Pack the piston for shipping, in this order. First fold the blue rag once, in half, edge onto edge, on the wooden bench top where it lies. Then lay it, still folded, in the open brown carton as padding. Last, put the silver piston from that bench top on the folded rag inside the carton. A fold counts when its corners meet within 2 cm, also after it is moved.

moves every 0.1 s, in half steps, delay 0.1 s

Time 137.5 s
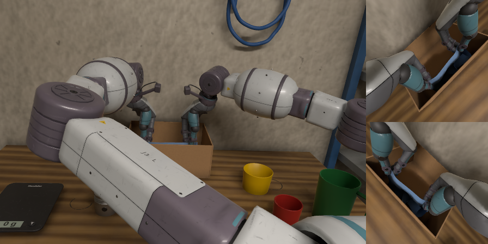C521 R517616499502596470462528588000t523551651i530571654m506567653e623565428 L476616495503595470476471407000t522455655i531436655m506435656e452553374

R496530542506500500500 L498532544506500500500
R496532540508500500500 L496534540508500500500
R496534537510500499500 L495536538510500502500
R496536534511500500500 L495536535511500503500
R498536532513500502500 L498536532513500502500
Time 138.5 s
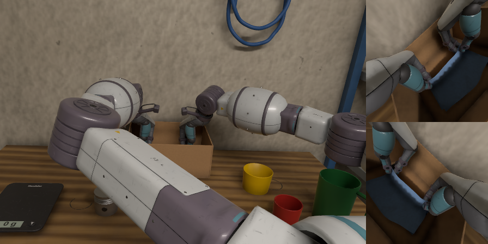C521 R516633516501599488462511592000t523551651i530571654m506567653e616574427 L475633513501599487476488404000t522455655i531436655m506435656e457562383

R498508504 L496510504506500500500
R501500501501500501500
L500498497
hold
R500500500
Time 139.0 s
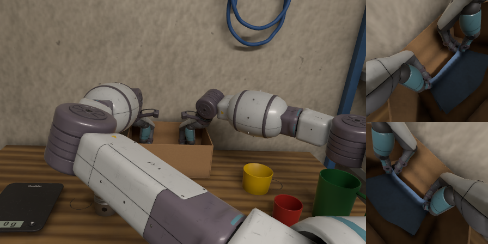C521 R515634517500600491462508592000t523551651i530571654m506567653e617576428 L475635514501600491477492403000t522455655i531436655m506435656e456564382

L499502501
R500500503503500500500 L500502503501500501500
R500500506508500500500 L500500506507500502500
R500500508514500500500 L500500508513500502500
R500502508517500500500 L497500508517500500500
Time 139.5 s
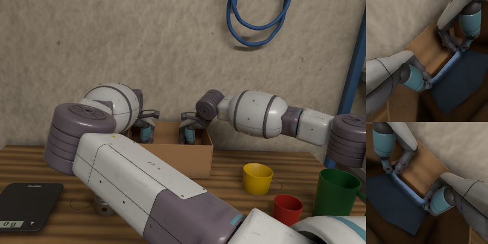C521 R515634518500600494462505592000t523551651i530571654m506567653e618575428 L475635515501600494477494403000t522455655i531436655m506435656e455564381

R498502510517500500500 L498502510518500502500
R500502508516500502500e520510506 L498502507516500502500
R500500506510500502500 L500500506511500500500
hold
hold
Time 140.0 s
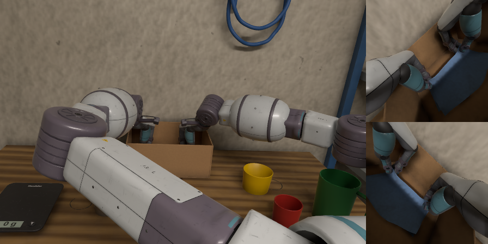C521 R515634521499600506462494592000t523551651i530571654m506567653e622576429 L475635517500600506477506403000t522455655i531436655m506435656e452565378

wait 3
R500502503 L499502501
hold
R500500503
L499502501
hold
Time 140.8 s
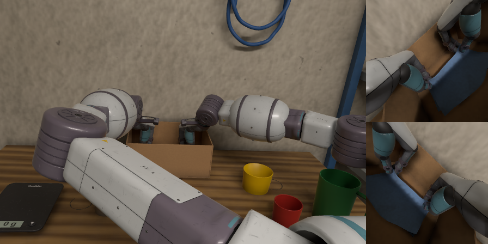C521 R515635521499600506462494592000t523551651i530571654m506567653e622576429 L475635518500600506477506403000t522455655i531436655m506435656e452565377

L500500500
hold
R500502503503500500500t499504499i500494498m500501500e506510500 L499500501503500500500t501485495i499508497m500503497
R500502503507500502500t499498501i500498500m500503501e511512503 L500500503506500500500t500489497i499504498m500502498
R500502503508500500500t498490501i500505500m500509501e513510502 L500500503507500502500t500496498i499496500m500497499
R500498503508500500500t498492501i500502500m500505501 L500500503507500502500t500493498i500495501m500500499
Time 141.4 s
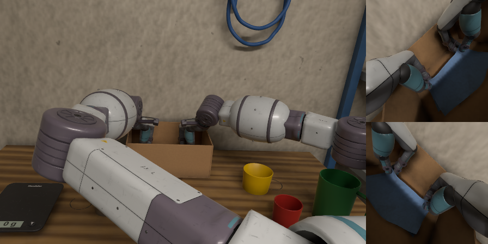C521 R515635521499600508462492592000t523551652i530571654m506568653e622578429 L475635518500600508477508403000t521456655i530436655m506434655e452565377

R498498504507500502500t499491501i500505500m500505501 L498500504507500502500t500495498i500490501m500497499
R500498506507500502500t500496501i500502501 L497498506508500500500t500493498i500493499m500500499
R498498504506500500500t500495500i500505500m500505500 L500496506508500500500t500497498i500492497m500496500
R500494503506500500500t500494500i500506500m500507500e504506502 L500494503t500503499i500489497m500493500
R499480501501500499500m500507500e501502499 L501480501500500500500t500509499i500485497m500488500
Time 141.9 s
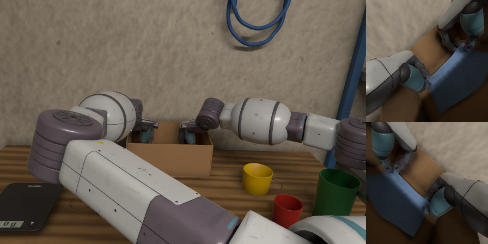C521 R515634523498599514462486592015t521540653i530576655m506576654e624578430 L474635519499599514477514404001t521451653i530428654m506431654e450565375

R501468499497500500500m500505500 L501466499497500500500t500513500i500491500m500489500
R500456497494500500500 L503456497494500500500t500510501i500498502m500494500
R502450496492500500500 L500452494493500498500t500506501i500503502
R500446492490500498500m500499500 L502446490490500498500i500503501
R500440489490500498500 L500440489490500498500
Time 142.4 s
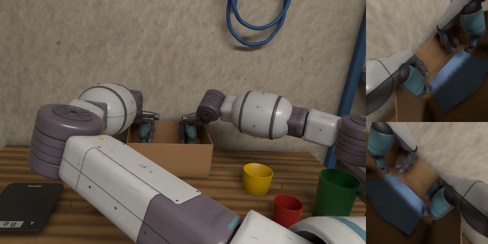C521 R515626522499599512462488592026t521535653i530581655m506583654e624575430 L475627519500599512477512403026t521464653i530417654m506419654e451562375

R500438489490500498500 L500438489489500500500
R500446489492500500500 L500446489492500500500
R500468492 L502468493
R500490497
hold
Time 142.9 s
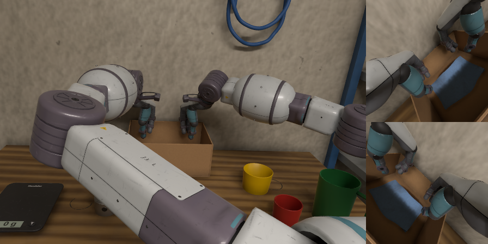C521 R515613519499600505462495592026t521535653i530581655m506582654e622568429 L475614516500600505477505403026t521465653i530419654m506419654e452556375

hold
R500500500 L500500500
R502486496 L502486496t500504500i500496500m500496500
R503466492 L502464490t500508500i500493500m500492500
R503440486 L499440479t500510500i500490500m500490500
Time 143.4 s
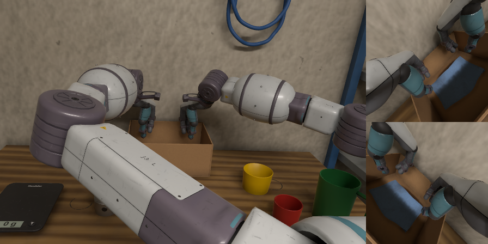C521 R515613519499600505462495592026t521535653i530581655m506582654e622568429 L475614516500600505477505403027t521466653i530418654m506418654e452556375

R505420476 L498420463t500511500i500489500m500489500
R519416462499498499500 L493424440497496500500t500511500i500489500m500489500
R544434447499494499500 L483450416497490500500t500512500i500489500m500489500e458484424
R566458436497492500500 L475480396497486500500t500512500i500489500m500489500e445502408
R578478431494490500500 L473496391497486500500t501512500i500489500m500489500
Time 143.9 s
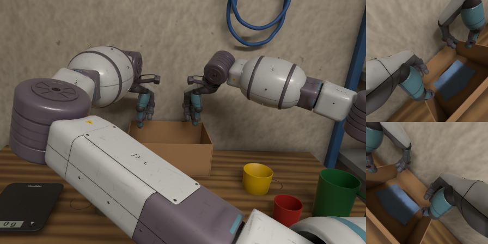C521 R519596512499600505461495592026t521535653i530581655m506582654e630558429 L473598505500600504480504402060t521482653i530401654m506401654e447550365

R581486428494490500500 L471500389496486498500t501511500i500489500m500489500
R584490428496490498500 L471502389496486498500t500509500i500492500m500492500
R585490427496490498500 L471502389496486498500t500505500
R582490427493490498500 L471502389496486498500
R581490428493490498500 L471504389496484498500
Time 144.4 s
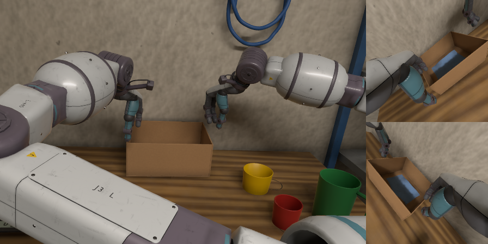C521 R538591494499600504453496588026t521535653i530581655m506582654e659555430 L466597477499600503492503400091t521498653i530387655m505387654e434554338

R576490432494492497500 L471506389496484498500
R566492442496492498500 L471514392494486500500
R550494454496494498500 L471526395494488500500
R532498472496496498500 L474544403496490498500
R514500489 L476558412
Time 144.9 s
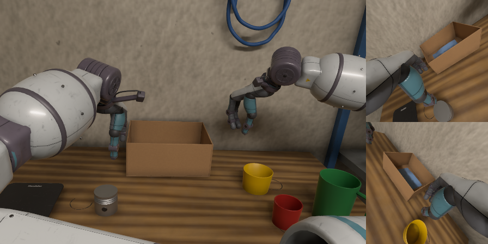C521 R556589478499600502447498585026t521535653i530581655m506582654e680555427 L458600450500600502505502400091t521498653i530386655m505386654e427569314

R503500497 L480562430
L485552450
L494536470
R501502501
L500504497
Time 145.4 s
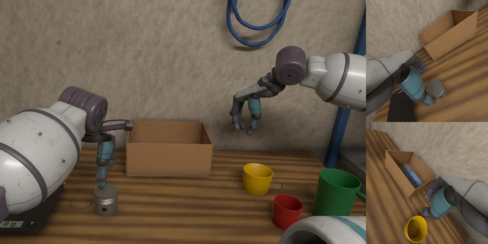C521 R558588476500600500447500585026t521535653i530581655m506582654e682555426 L454612434500600501508501400091t521498653i530386655m505386654e427585299

hold
hold
L500520500
L501542499
L500558497
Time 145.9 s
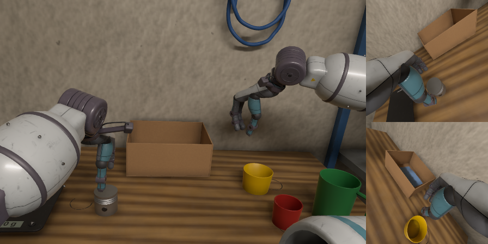C521 R558589476500600500447500585026t521535653i530581655m506582654e682555426 L454613433500600500508500400091t521498653i530386655m505386654e427585298

L500556497e500504489
L500552497e502502490
L501550499
L501544501
L500540500
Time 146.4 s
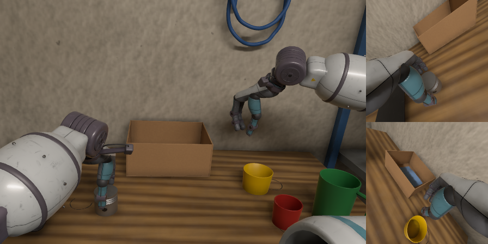C521 R558589476500600500447500585026t521535653i530581655m506582654e682555426 L454627433500600500507500400091t521498653i530386655m505386654e427587296

L500526500
hold
hold
Lt500498500i500502500m500502500
Lm500501500
Lt500490500i500506500m500504500
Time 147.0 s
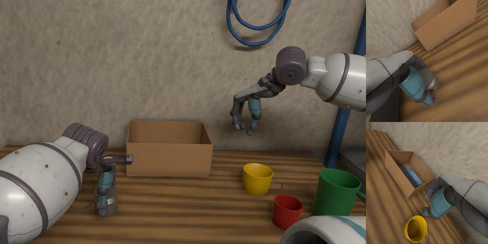C521 R558589476500600500447500585026t521535653i530581655m506582654e682555426 L454633433500600500507500400090t521497653i530387655m506387654e427588295

Lt500497500i500502500m500502500
Lt500494500i500504500m500503500
Lt499500500i500502500
Lt500499500m500501500
Lt500492500i500506500m500503500
Lt500499500i500502500m500502500
Lt500499500i500502500m500505500
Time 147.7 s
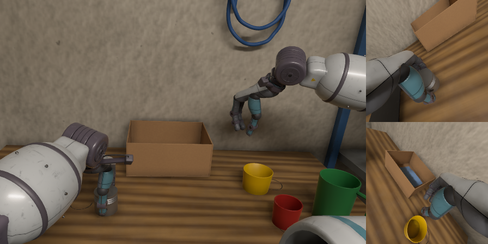C521 R558589476500600500447500585026t521535653i530581655m506582654e682555426 L454633433500600500507500400077t521490653i530394655m506391654e427588295

Lt500499500i500502500m500501500
Lt501488500i500508500m500504500
Lt501479498i500514499m500506499
Lt501476496i500517498m500508499
hold
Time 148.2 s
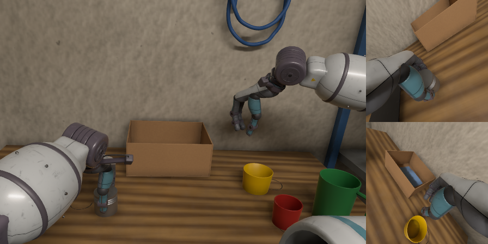C521 R558589476500600500447500585026t521535653i530581655m506582654e682555426 L454633433500600500507500400061t522480653i530400655m506397654e427588295

Lt502477495i499521497m500508499
Lt503477496i499522497m500508499
hold
hold
L500496500t503475495i499520497
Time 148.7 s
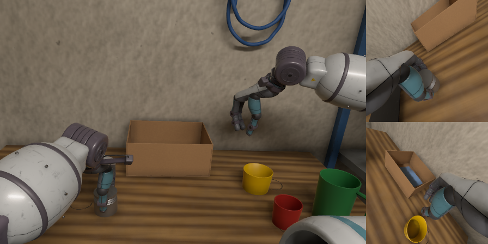C521 R558589476500600500447500585026t521535653i530581655m506582654e682555426 L454633433500600500507500400057t521479653i530401655m505403653e427588295

L500492500
L500484500
L500480500
hold
L500492500
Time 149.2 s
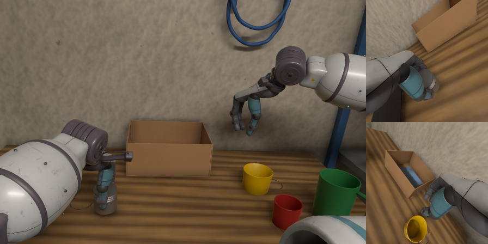C521 R558589476500600500447500585026t521535653i530581655m506582654e682555426 L454631433500600500507500400057t521479653i530401655m505403654e427588295

hold
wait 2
L504484504t504475495
L505470509
L505460511
L505460511
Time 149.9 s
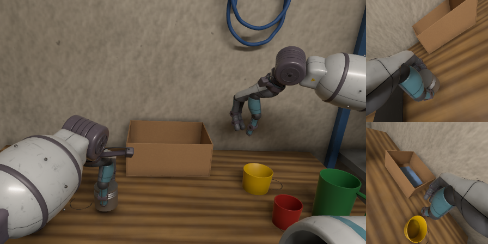C521 R558589476500600500447500585026t521535653i530581655m506582654e682555426 L455627434500600500507500400057t522479653i530401655m505403654e427587297

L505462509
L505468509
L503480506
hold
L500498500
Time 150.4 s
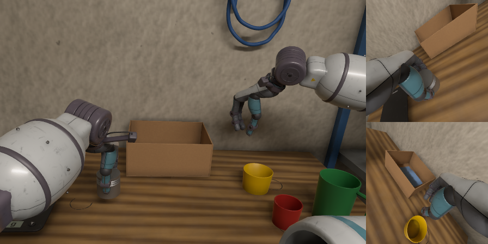C521 R558589476500600500447500585026t521535653i530581655m506582654e682555426 L456619436500600500507500400057t522479653i530401655m505403654e427584300

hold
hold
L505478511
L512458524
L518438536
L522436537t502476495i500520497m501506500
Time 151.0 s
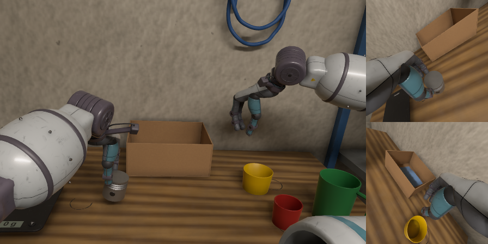C521 R558589476500600500447500585026t521535653i530581655m506582654e682555426 L457614439500600500508500400034t523465651i529413653m506407653e427581303

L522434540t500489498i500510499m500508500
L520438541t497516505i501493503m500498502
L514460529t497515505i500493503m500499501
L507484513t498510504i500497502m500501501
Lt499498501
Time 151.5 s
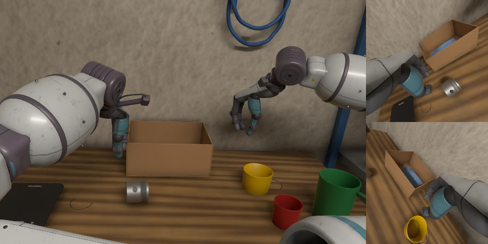C521 R558589476500600500447500585026t521535653i530581655m506582654e682555426 L462600448500600500508500400032t522466653i530417654m506410654e427569314

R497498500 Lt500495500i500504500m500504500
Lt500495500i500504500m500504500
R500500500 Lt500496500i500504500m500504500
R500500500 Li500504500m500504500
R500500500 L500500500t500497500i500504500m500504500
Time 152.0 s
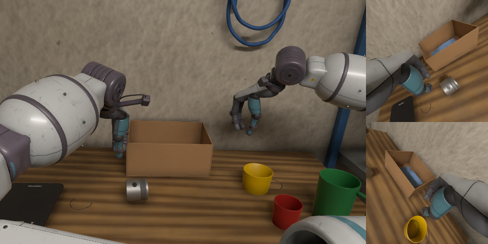C521 R558589476500600500447500585026t521535653i530581655m506582654e682555426 L462601448500600500508500400019t521460653i530423654m506417654e427569314

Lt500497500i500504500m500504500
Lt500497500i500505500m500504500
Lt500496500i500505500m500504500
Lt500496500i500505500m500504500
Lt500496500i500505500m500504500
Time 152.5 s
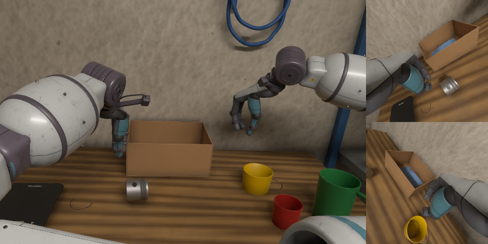C521 R558589477500600500447500585026t521535653i530581655m506582654e682555426 L462601448500600500508500400008t522455653i529430655m506423654e427569314

Lt500496500i500505500m500504500
Lt500496500m500504500
Lt500503500i500497500
L506502500498500504500t500507500i500491500m500498500
L510506502500498511500t500510500i500487500m500493500
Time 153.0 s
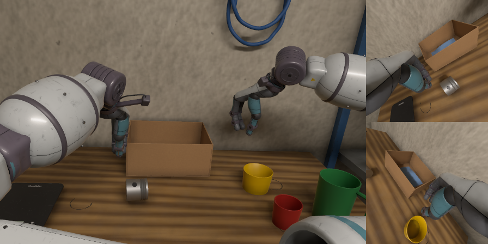C521 R558589477500600500447500585026t521535653i530581655m506582654e682555426 L462601448500600500508500400002t522453653i530433655m506429654e427569314

L518512502497498520500t500511500i500487500m500490500
L521516502497496525500t500512500i500489500m500489500
L524518502495496527500t500512500i500489500m500489500
L525518503495496530500t500512500i500489500m500489500
L527518502495498530500t500511500i500489500m500489500
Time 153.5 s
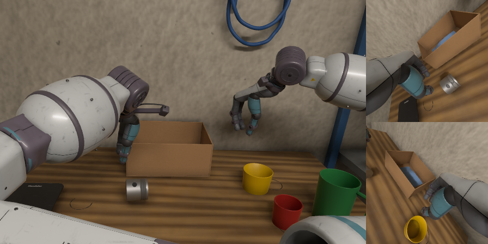C521 R558589476500600500447500585026t521535653i530581655m506582654e682555426 L466604448482598497510499401036t522470653i530414655m506413654e428565318

L527518502495498530500t500511500i500489500m500489500
L527520502495496530500t500511500i500489500m500489500
L525520503495496530500t500512500i500489500m500489500
L525520503495496530500t500512500i500489500m500489500
L524522502495496530500t500512500i500489500m500489500
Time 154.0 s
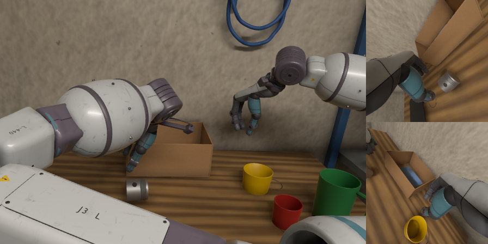C521 R558589476500600500447500585026t521535653i530581655m506582654e682555426 L471609448458590493513499401071t521487653i530396655m506396654e431557329

L524520502495496530500t500509500i500492500m500492500e521472557
L524520502495498530500
L525522503495498530500
L523522503495496530500
L521522502494496528500
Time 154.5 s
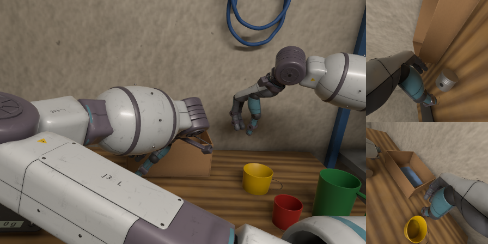C521 R558589476500600500447500585026t521535653i530581655m506582654e682555426 L476613449437577489517499401091t521498653i530387655m506386654e437549343

L516522502495498527500
L511524500497498523500
L507530499497498517500
L503532500497498514500
L499536501497498514500
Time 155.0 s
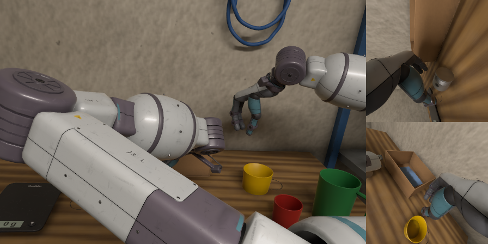C521 R558589477500600500447500585026t521535653i530581655m506582654e682555426 L479619449423563485519500402092t521498653i530387655m506386654e445544357

L497536500498498513500
L497536500498498513500
L494534497498498510500
L496530498498500507500e507512519
L496530498e498520510
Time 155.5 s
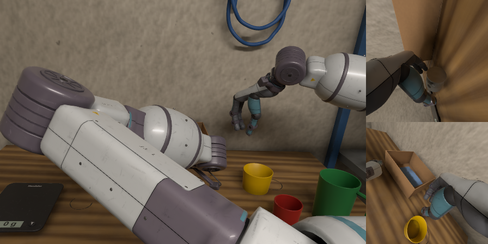C521 R558589477500600500447500585026t521535653i530581655m506582654e682555426 L478627449418554483521500402092t521498653i530387655m506386654e449545365

L496530498e501516510
L496530498e501512507
L496528498e500514506
L497520500500500500500e498512504
Le500504503
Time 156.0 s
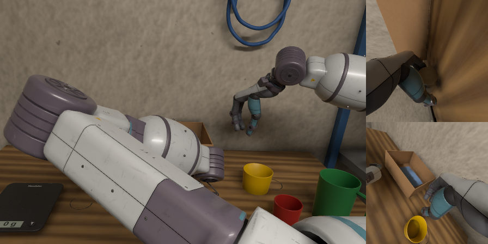C521 R558589477500600500447500585026t521535653i530581655m506582654e682555426 L477635448417553482521500402092t521498653i530387655m506386654e449549367

hold
hold
hold
L501502504t500498500i500501500m500502500
L503504509i500501500m500501500
Lt500492500i500504500m500503500
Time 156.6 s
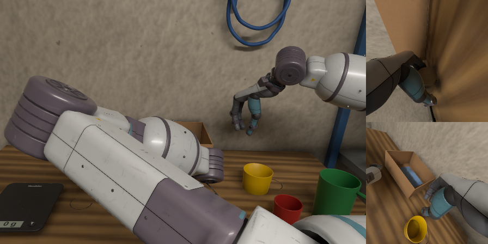C521 R558589477500600500447500585026t521535653i530581655m506582654e682555426 L477635448417553482521500402092t521498653i530387655m506386654e449549368

Lt500498500i500501500m500503500
Lt500497500i500504500m500504500
Lt500495500i500503500
Lt500499500i500499500m500501500
Lt500498500i500501500m500502500
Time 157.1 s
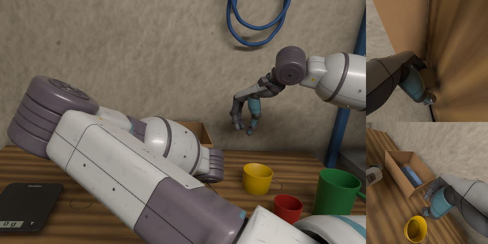C521 R558589476500600500447500585026t521535653i530581655m506582654e682555426 L477636449417553482521500402081t521492653i530391655m506391654e450549369

Lm500501500
Lt500493500i500505500m500502500
Lt500500499i500500499
Lt500500499i500502500m500502500
Lt500502500
Lt500498500i500503500
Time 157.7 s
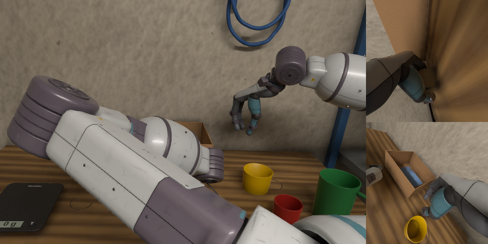C521 R558589476500600500447500585026t521535653i530581655m506582654e682555426 L477636449417553483521500402075t521489653i530393654m506393654e450549369

Lt500499501i501500500
Lt500494500i500503500m500502500
Lt500499500i500502500m500501500
Lt500499500i500501500
Lt500493500i500505500m500503500
Lt500499500i500501500m500501500
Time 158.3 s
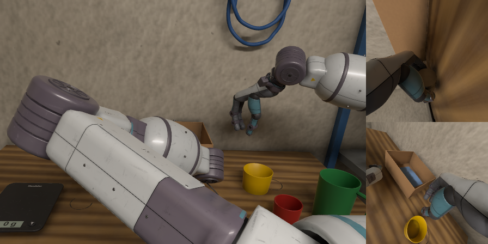C521 R558589477500600500447500585026t521535653i530581655m506582654e682555426 L477636449417553482521500402070t522486653i530397655m506395654e450549369

Lt500497500i500504500m500504500
Lt500497500i500501500m500505500
Li500501500
Lt500501500i500499500m500501500
Lt500495500i500505500m500501500
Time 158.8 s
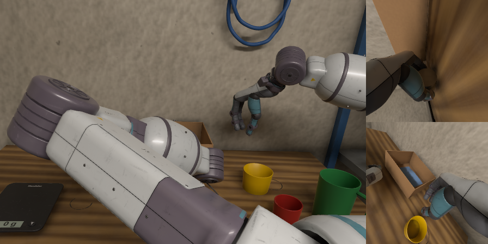C521 R558589477500600500447500585026t521535653i530581655m506582654e682555426 L477636449417553482521500402062t522482653i530399655m506400655e450549369

Lt500487498i500509499m500504499
Lt501481498i500513499m500506499
Lm500506499
Lt501481497i499513498m500508498
L500498500m500508499
L500496500
L500490500
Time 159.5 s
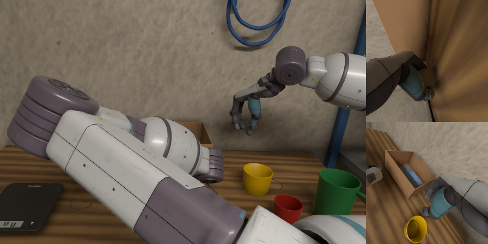C521 R558589477500600500447500585026t521535653i530581655m506582654e682555426 L477636449417553482521500402058t522480653i530402654m506401654e450549369

L500484500
L500482500
L500486500
hold
hold
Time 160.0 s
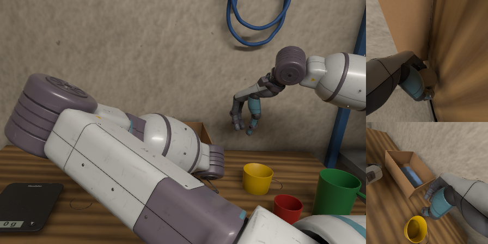C521 R558589476500600500447500585026t521535653i530581655m506582654e682555426 L477633449417553483520500402058t522480653i530402654m506401655e449548367

hold
L503484503502500493500
L503466506503500483500
L501446507505502473500
L501436507506502466500
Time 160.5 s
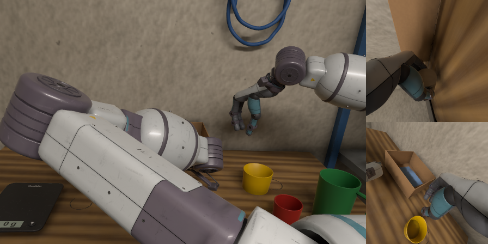C521 R558589477500600500447500585026t521535653i530581655m506582654e682555426 L477629450421559483520499402058t522480653i530402654m506401655e448547365

L501428510506502463500
L501426513506502461500
L500428514506504461500
L500428511506504461500
L500430514506502461500e476518449
